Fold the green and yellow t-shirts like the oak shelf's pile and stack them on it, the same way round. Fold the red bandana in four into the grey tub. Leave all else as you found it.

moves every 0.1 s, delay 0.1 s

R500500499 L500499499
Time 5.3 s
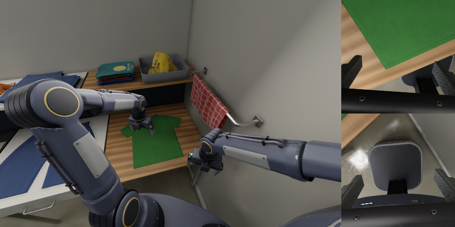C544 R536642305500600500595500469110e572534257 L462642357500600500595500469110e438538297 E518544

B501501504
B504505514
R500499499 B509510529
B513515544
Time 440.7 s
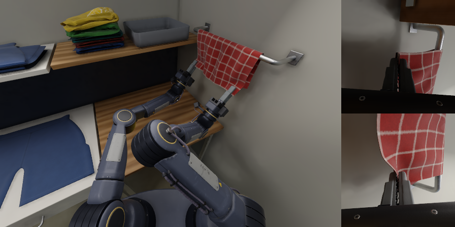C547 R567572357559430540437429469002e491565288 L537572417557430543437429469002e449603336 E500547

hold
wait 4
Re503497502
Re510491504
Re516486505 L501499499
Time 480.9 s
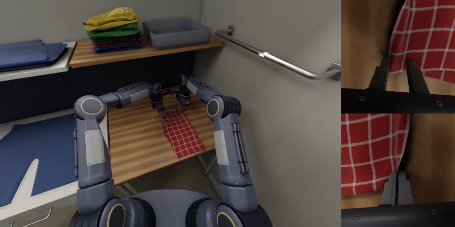C547 R515649397482598493466500594002e547575327 L488649389518598506533500405027e429576325 E500547

hold
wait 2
L501500499498500504500
L502501499497499508500
L504501499496500510500
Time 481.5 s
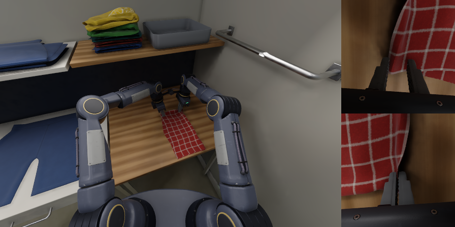C547 R515649397482598493466500594002e547575327 L488650389515599504533499406027e431576326 E500547

L503500499496500510500
L502500499497500506500
hold
hold
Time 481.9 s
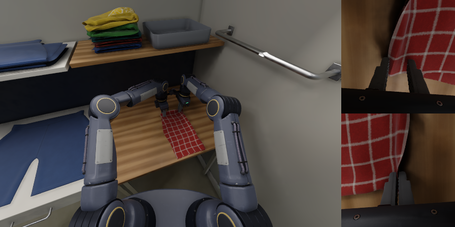C547 R515649397482598493466500594002e547575327 L489650389504600500533498406027e439577328 E500547

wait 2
L500501499
L500502499
L500503499
L500503499
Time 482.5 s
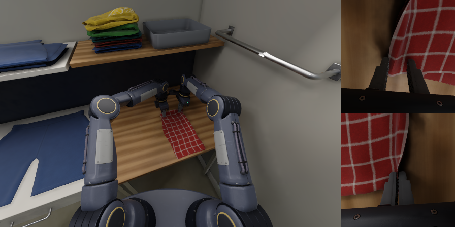C547 R515649397482598493466500594002e547575327 L489651389504600500533498406027e440577328 E500547

L500503499
L500503499
L500503499
L500504499
hold
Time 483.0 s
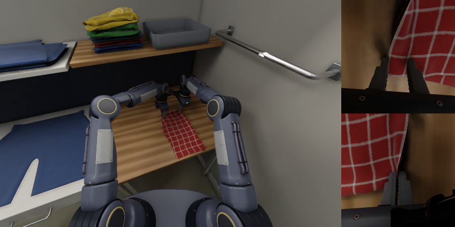C547 R515649397482598493466500594002e547575327 L489652389504600500533499406027e440578328 E500547

hold
L499503499
L499503499500500500497
hold
L500502499
hold
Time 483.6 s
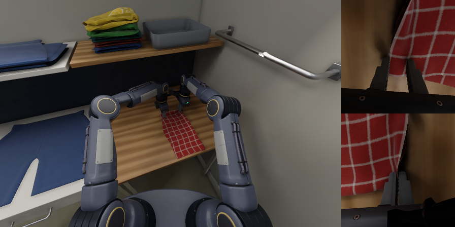C547 R515649397482598493466500594002e547575327 L489652390504600500533499406025e440578328 E500547

L500503498499500500497
hold
L500503498500500500497
hold
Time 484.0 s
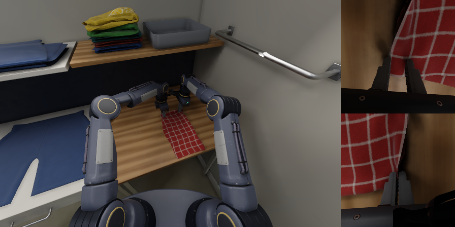C547 R515649397482598493466500594002e547575327 L489652390504600500533499406022e440578328 E500547

L500502497499500500496
hold
L501503497499500500496
L501503496
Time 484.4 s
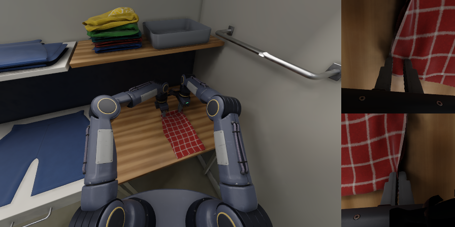C547 R515649397482598493466500594002e547575327 L489652389504600500533499406013e440578328 E500547

L501503496499500500497
hold
L500503497499500499497
L501503496
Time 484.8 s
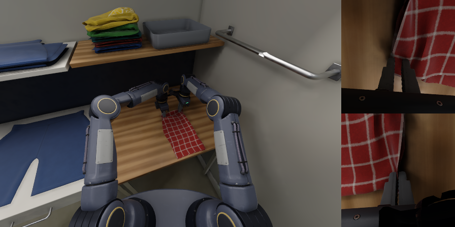C547 R515649397482598493466500594002e547575327 L489652389504600499533498406010e440578328 E500547

L501503496499500500497
L501502496498500500500
hold
L500503497
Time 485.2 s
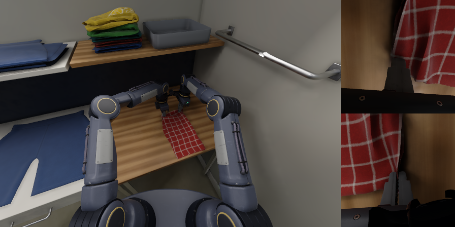C547 R515649397482598493466500594002e547575327 L489652388504600498533497406000e440578328 E500547

L501503497
L501503496
L501503496499500499500
L501503497498500499500
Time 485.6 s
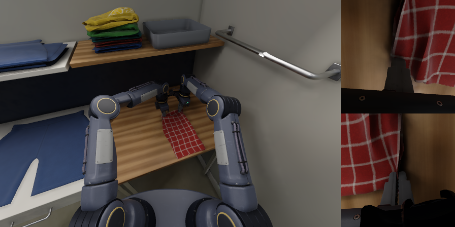C547 R515649397482598493466500594002e547575327 L489652388504600498533497406000e440578328 E500547

L501503497
hold
hold
L500502498
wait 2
L498502502
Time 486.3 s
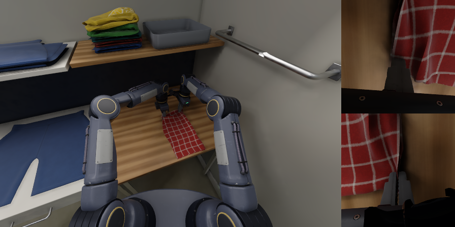C547 R515649397482598493466500594002e547575327 L489652387505600497533495406000e439578328 E500547

L497503506500500500500
L496503508
L495503508501500500500
L496503507
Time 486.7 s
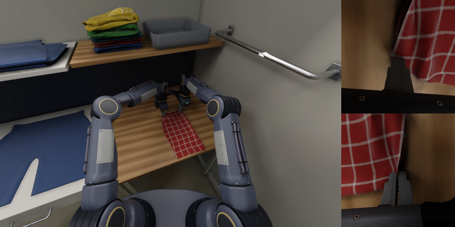C547 R515649397482598493466500594002e547575327 L488652390505600497533496406000e440579329 E500547

L496503506501500501500
L497503504
L498502502501500500500
L498500501501500500500
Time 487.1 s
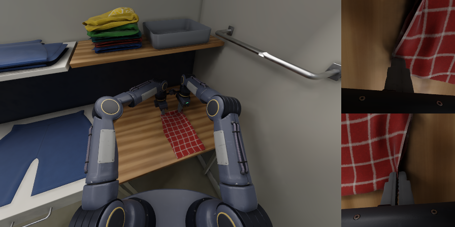C547 R515649397482598493466500594002e547575327 L487652392504600498533497406000e441580329 E500547

L498497500
L499493500
L500490499500500500509
R500498499501500501500 L501490499501500498500
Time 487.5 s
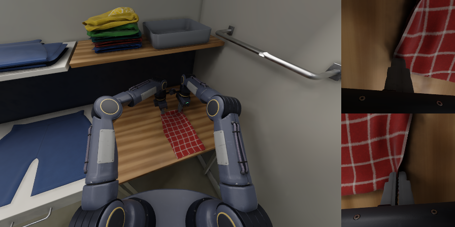C547 R515649397482598493466500594002e547575327 L487650393504600499533498406000e441579329 E500547

R500497498 L500492498502500497516
R501494497500500501500 L500493498502500496500
R501492496499500501500 L501493498502500496514
R501489496 L502494498502500496500
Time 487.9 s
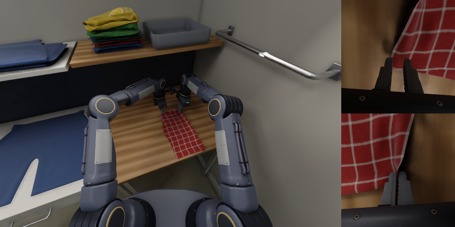C547 R515648396481598494466500594002e548573326 L487648392508600501533498406016e439577328 E500547

R501488495500501501500 L502494497502500496508
R501486494 L502495496502500496500
R501484494500500502500 L503495496502500496508
R501482494 L503496496502500496500
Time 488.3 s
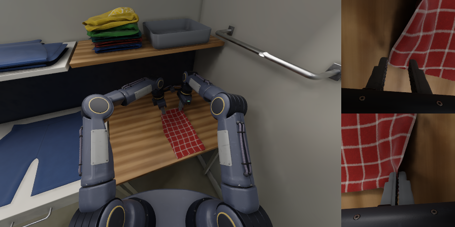C547 R516643394480598494467500594002e549570324 L488645391514599504533499406039e435575326 E500547

R501483494 L503496496502500496500
R500487495
R500495497
hold
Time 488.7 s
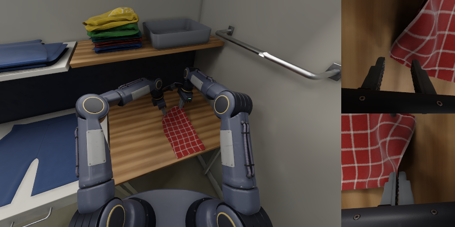C547 R516637393479597493467499594002e551567322 L489644390518598506533500406040e432574325 E500547

hold
L501499499500500500503
L507499501501500498500
L512498503501500497505
L512498503502499496500
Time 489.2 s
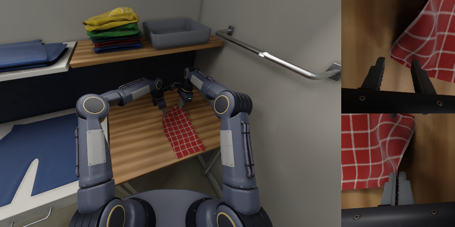C547 R516637393479597493467499594002e551567322 L490644391519598506533499406041e432574325 E500547

L510499502502499496500
L505501500501500497500
L502503500
L501506499
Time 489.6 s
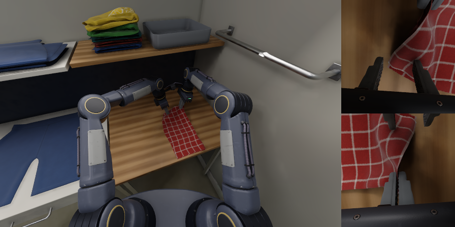C547 R516637393479597493467499594002e551567322 L494644392524597508533500406045e433575325 E500547

L501509499
L500511499
L500512499
L500508499
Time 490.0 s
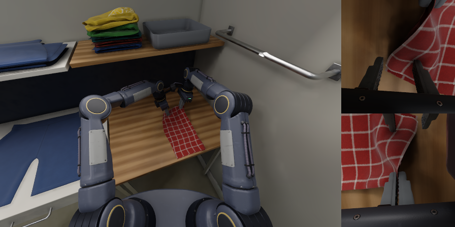C547 R516637393479597493467499594002e551567322 L494648392524597508533499406045e433576326 E500547

hold
hold
hold
L501500500499500503500
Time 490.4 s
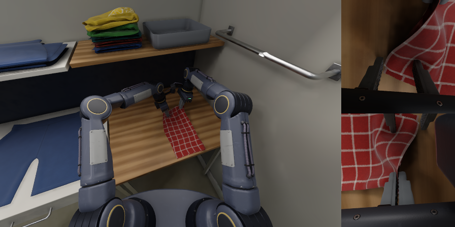C547 R516637393479597493467499594002e551567322 L494650392524597508533499406045e433577327 E500547

L502500500498500507500
L504501501497500509500
L503500501497500509500
L502500500
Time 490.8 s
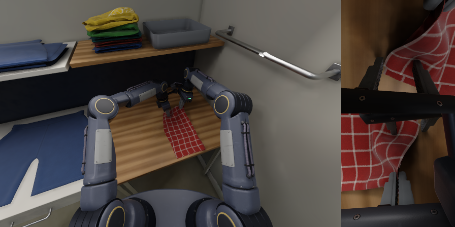C547 R516637393479597493467499594002e551567322 L495650393515599505533499406045e438578328 E500547

L501499499499500502500
hold
hold
hold
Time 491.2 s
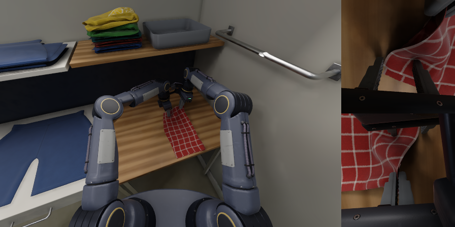C547 R516637393479597493467499594002e551567322 L496651392512599503533499406045e442579329 E500547

L500500499
L500502499
L500503499
L500503499
L500503499
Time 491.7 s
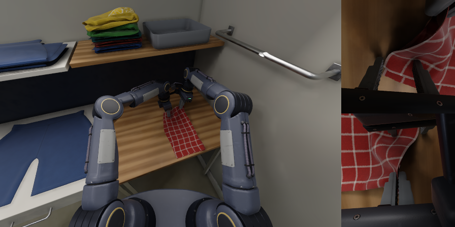C547 R516637393479597493467499594002e551567322 L496652392512599503533499406045e442579329 E500547

L499503499
L499504499
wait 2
L500503499500500500495
R500499499
hold
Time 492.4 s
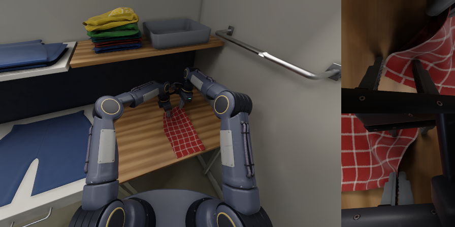C547 R516637393479597493467499594002e551567323 L496652393512599503533499406045e442579329 E500547

hold
L499503499500500500495
hold
L499502499500500501496
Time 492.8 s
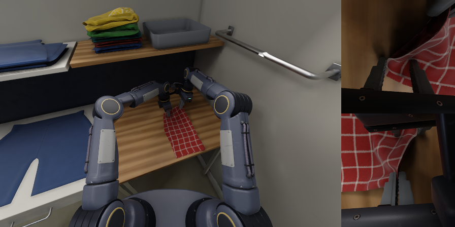C547 R516637393479597493467499594002e551567323 L496652393512599503533499406036e442579329 E500547

hold
L500503498500500500495
L500503497
L500502496500500500495
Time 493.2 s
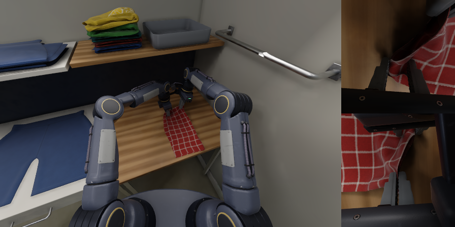C547 R516637393479597493467499594002e551567322 L496652393512599503533499406028e442579329 E500547

L501503496
L500503497500500500496
L501503496
L500503496500500500495
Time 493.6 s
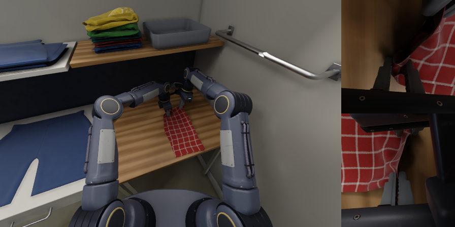C547 R516637393479597493467499594002e551567322 L496652392512599503533499406019e442579329 E500547

L501503496
L500503497500500501495
L500503496
L500503496500500500497
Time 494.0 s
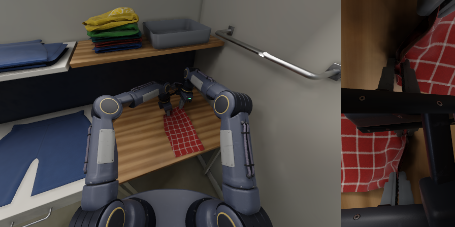C547 R516637393479597493467499594002e551567322 L496652391512599503533499406010e441578329 E500547

L500503496
L500503496
L500502496
L500503496
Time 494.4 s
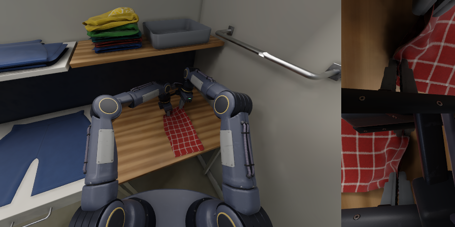C547 R516637393479597493467499594002e551567322 L497652390512599503533499406005e441577328 E500547

L500503496499501500500
L500503496
L500503496499500500500
L501503495
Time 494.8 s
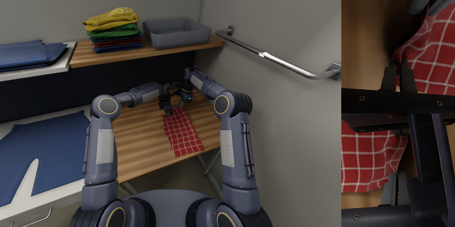C547 R516637393479597493467499594002e551567322 L497652389513599503533498406005e441577328 E500547

hold
hold
hold
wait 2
L497498497500500499500
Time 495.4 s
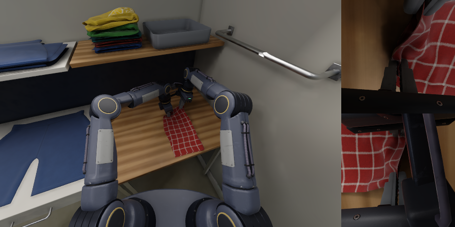C547 R516637393479597493467499594002e551567322 L497652388513599502533498406005e441577328 E500547

L494493495501500499500
R500499499501500499500 L492489494502500499500
L493486493502500498495
R500499499501500499500 L494487493502500498500
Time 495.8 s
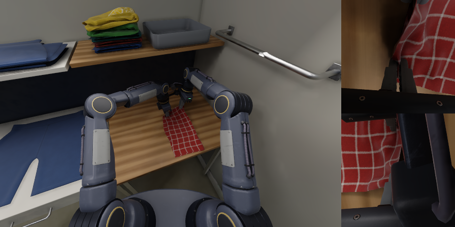C547 R516637393479598494467499594002e551567322 L495649387514599504533499406004e438574326 E500547

R501499499501500499500 L495486493502500498500
L496486492502500499500
R501499499501500499500 L497485491502500499500
R502497496502500500500 L497484488503500499500
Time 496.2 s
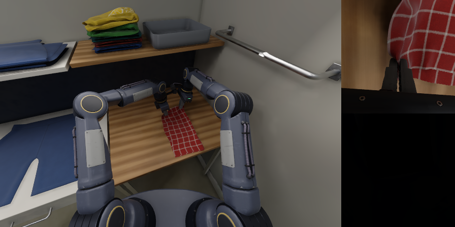C547 R516637393480598495467499594002e550566322 L493643384517598507533501406003e433570323 E500547

R504494491503500500500 L498483484503500500500
R507491483503500501500 L501482479503500501500
R509489478503500501500 L503482476502500502500
R510488475503501501500 L504484474502500502500
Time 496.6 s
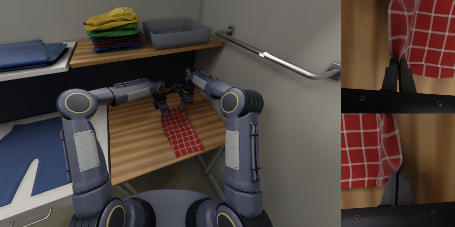C547 R517635389480598498467495594002e553560318 L493637378517598511533505406003e430562317 E500547

R511489474504501500500 L505486473503500502500
R511490474504500500500 L505488474503500502500
R511492475504500500500 L506490476503500502500
R511493476504500501500 L507493476503500502500
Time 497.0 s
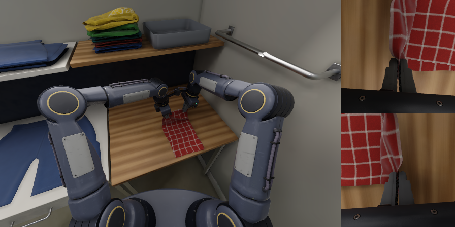C547 R521630378478597503467490594002e560550307 L496631367515598516533510406003e429554310 E500547

R512494474504500501500 L507494476504500502500e500489488
R512494473504500501500 L507495475504500502500
R512496473504500501500 L506497476504500502500
R511500473504500501500 L506501476503500502500
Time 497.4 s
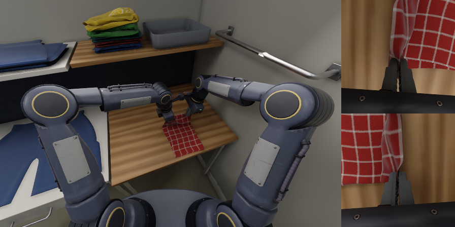C547 R525628367476597508467484593002e566542296 L499629358513597521532516407003e429549304 E500547

R511504473504501500500 L506504476503500502500
R512508473504501500500 L507507476503499502500
R512510474504500501500 L506510476504499502500
R511512475504500501500 L506512478504500502500
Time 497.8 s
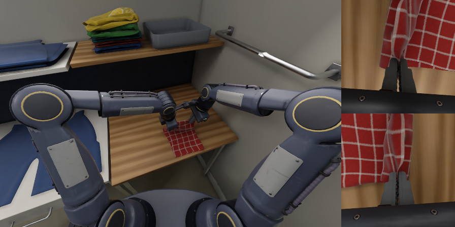C547 R529630356474596514468478592002e571538286 L502631348511596526532521408003e431545300 E500547

R509511478503500500500 L505512481504500502500
R508511481503500500500 L504512484503500502500
R507510484503500500500 L503510486
R506510486503501500500 L502510487502500501500
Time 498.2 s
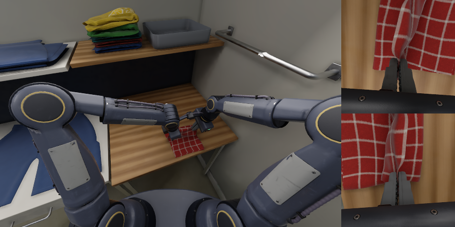C547 R531635348472594518468473591002e574536279 L505636341510595531532527409003e435543298 E500547

R506510487502501500500 L502510489502500501500
R506510489502500501500 L501511491503500502500
R505509492502500500500 L501510492
R503505495502500500500
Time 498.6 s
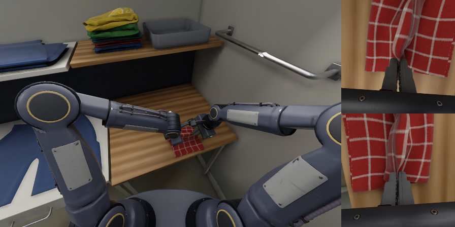C547 R533639343471593521469470590002e576535275 L506640337509594534531530410003e438543298 E500547

L498502498
hold
hold
R504506494501501499500 L501505495502499501500
